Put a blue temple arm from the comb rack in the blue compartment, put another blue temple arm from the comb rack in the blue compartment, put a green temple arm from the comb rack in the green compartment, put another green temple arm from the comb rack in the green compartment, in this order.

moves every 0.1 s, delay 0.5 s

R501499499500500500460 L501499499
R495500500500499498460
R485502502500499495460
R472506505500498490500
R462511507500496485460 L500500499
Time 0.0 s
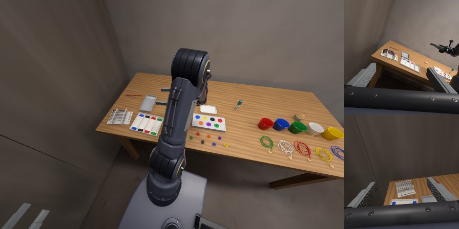C551 R481608378402511517518506598110e514539328 L386621253518507598593467485110e408549174

R457514508500495482460
R459516508500496481460
R460519507500496480460
R462521507500495480460
R462524508500495480460
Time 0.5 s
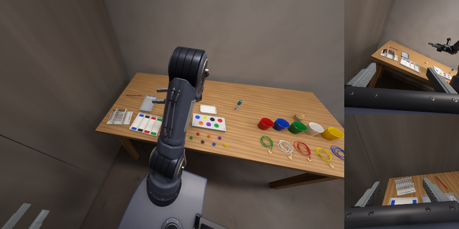C551 R473610379403521515516504599083e511538326 L386621253518507598593467485110e408548174

R460526508500495480460
R459528508500496481469
R458530509500496483500
R458532509500498488500
R457532509501499494500
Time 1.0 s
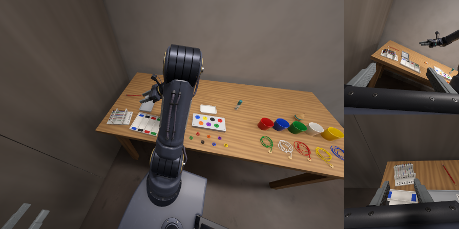C551 R451621384415552506508501600045e507535324 L386621253518507598593467486110e408549174

R464527507e487522529
R475520505
R488511503
R496504500
hold
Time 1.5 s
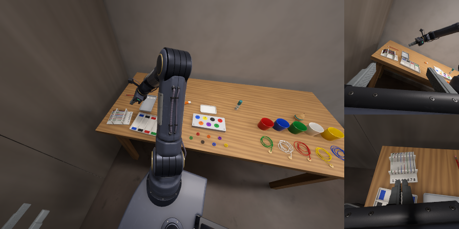C551 R429636389432574500501500600003e502542335 L386621253518507598593467486110e408549174

hold
R501499499
hold
hold
R502498499
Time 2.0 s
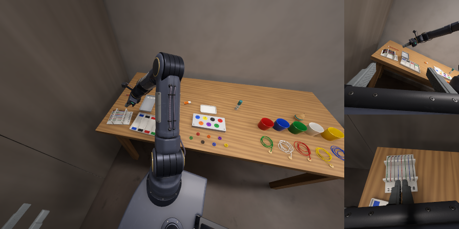C551 R420644391433574501501499600003e498549345 L386621252518507598593467485110e408548174

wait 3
R493503498
R485509496
R474517495500501499500
R467521495
R462525494500501498500
R464527494500501498500
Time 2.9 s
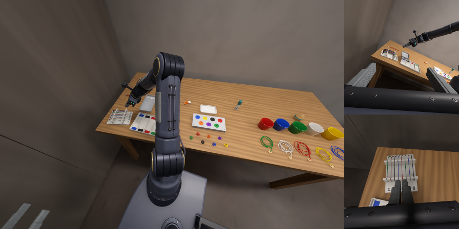C551 R420643391433574501501499600003e498549344 L386621253518507598593467485110e408549174

R472526495500501499500
R483522497
R493515498500501500500
R498508499
R500504499
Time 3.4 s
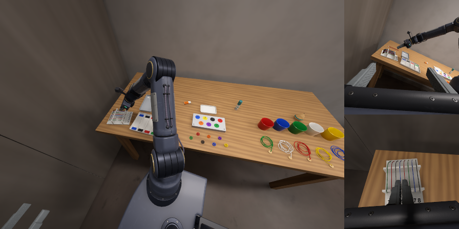C551 R406653389434575501502500600003e489555350 L386621253518507598593467486110e408549174

R501502500
R501501500
hold
hold
hold
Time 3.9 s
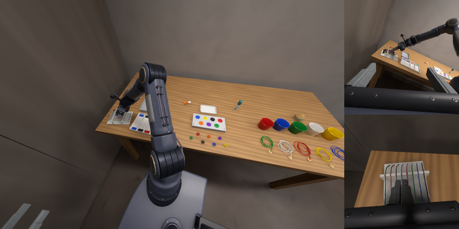C551 R398663387435576502503500600003e482563355 L386621252518507598593467486110e409548174

R501500499
R501502499
R501503499
R500503499
R500503499
R501504499
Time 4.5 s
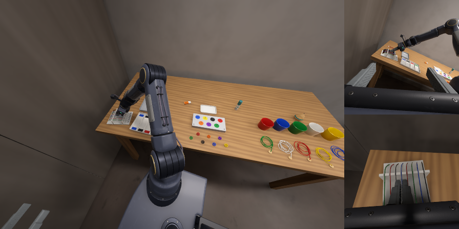C551 R398664388435576502503500600003e482563355 L386621252518507598593467485110e408548174

R501504499
R501504499
hold
R501501500
hold
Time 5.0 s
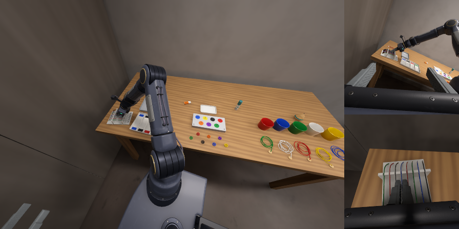C551 R398666388435576502503500600003e481565356 L386621252518507598593467485110e408548174

R501499499500500500495
hold
hold
hold
hold
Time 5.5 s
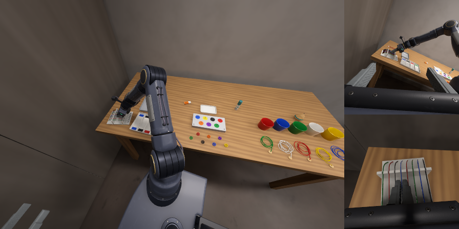C551 R398668388435576502503500600003e481566357 L386621252518507598593467485110e408548174

hold
R500492499
R501484499501501500500
R503472499501505500500
R507466498501512501500
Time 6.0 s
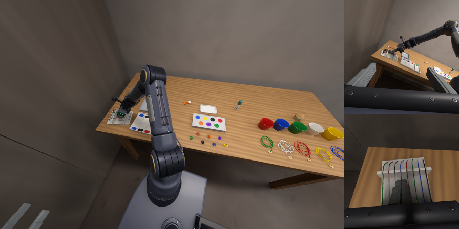C551 R398668388435576502503500600000e481566357 L386621252518507598593467485110e408548174

R515471496502523502500
R525482493503533503500
R531493491504537502500e529491496
R533498492504538502500e521499501
R530499492504538503500
R529500493504538503500
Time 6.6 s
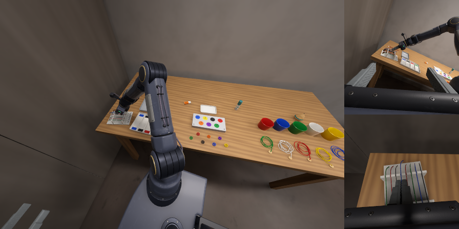C551 R399658387435576508511499599001e483558352 L386621252518507598593467485110e409548174

R529501492504538503500
R529503492504539502500
R529505492504538502500
R529508491504538502500
R528515491504539503500
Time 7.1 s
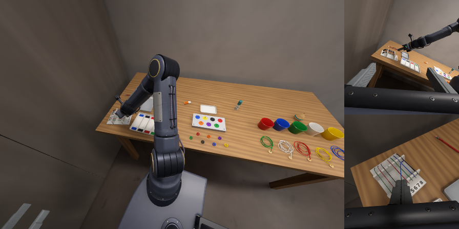C551 R413654384451571550568496573000e493553349 L386621253518507598593467485110e408549174

R525521492504537502500
R517526495503527501500
R509526497502516501500e478531512
R504520499501508501500
R501510500
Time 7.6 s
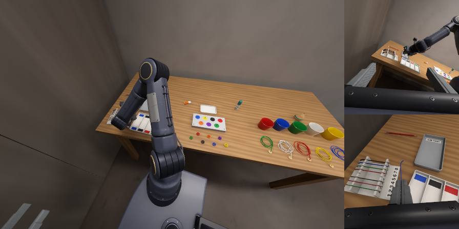C551 R428656380491566575599497515000e482558352 L386621253518507598593467485110e408548174

R500503500
R500501499
hold
hold
hold
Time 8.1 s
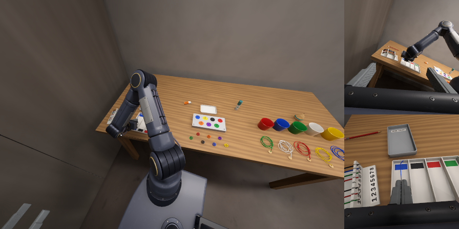C551 R436668377521563575596500473000e470573358 L386621252518507598593467486110e408549174

R498505500
R495511501500501500500
R495512501
R498508500500501500510
R501503499500500500509
R501501499
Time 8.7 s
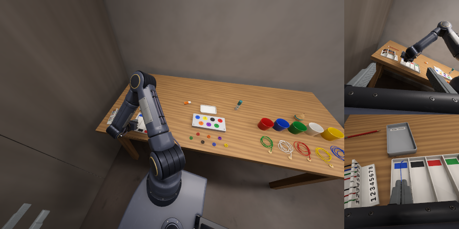C551 R435669377521563575596500473000e469574358 L386621252518507598593467485110e408549174

hold
hold
hold
hold
hold
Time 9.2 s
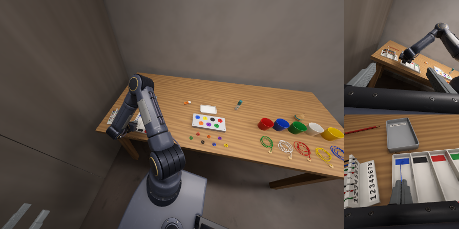C551 R434673378522563575596500472000e466578359 L386621253518507598593467485110e408549174

R501490500
R500481500500498500503
R497471501499487499503
R494469503498475498503
R488472508497468498503
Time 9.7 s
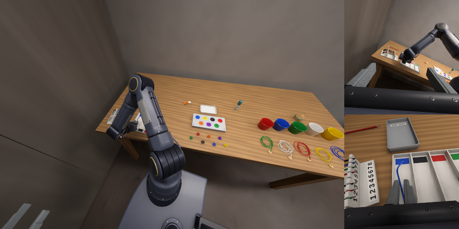C551 R434674378522563575596500472009e466578359 L386621252518507598593467485110e408549174

R482479511497465498495e538471490
R477487514497465498500e534480492
R476493514497465498500e529486493
R475497514497465498500e526490495
R475499514496464498500
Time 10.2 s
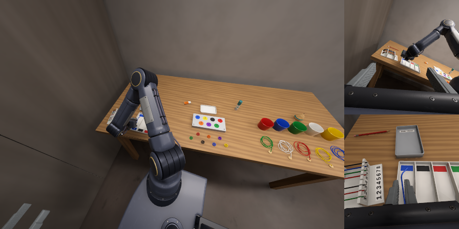C551 R432664378509564577599498489012e473567356 L386621252518507598593467485110e408549174

R475500514496465498500
R476499514497464498500
R476500514497465498500
R475500515496464498500
R472501515496465498500
